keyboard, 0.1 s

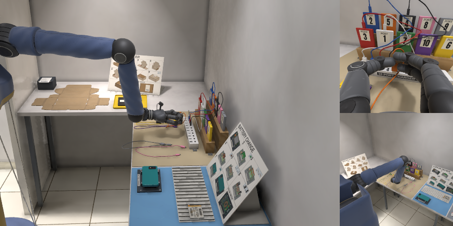R 97 904 1922, 97 14 19, 19 -1 -98, 0, tips 0 -13 159, 15 1 159, -15 13 160. Base. Camera 1012, 1 42 91, 100 -3 0

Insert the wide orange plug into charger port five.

> d14 f3 s2 k1 l1
